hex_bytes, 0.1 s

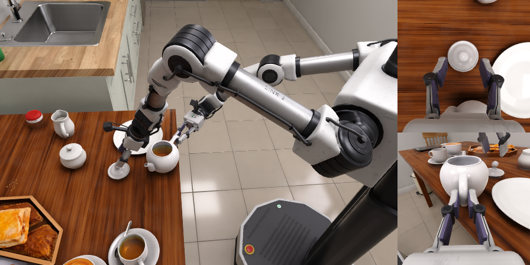R -44 800 734, -53 8 -84, -85 0 53, 13. L -238 766 612, -52 86 -3, -7 0 100, 55. Camera 1610, 3 72 69, 100 -4 0

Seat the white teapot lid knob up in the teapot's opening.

800800800800800800FFF8017FA8048008008006C9
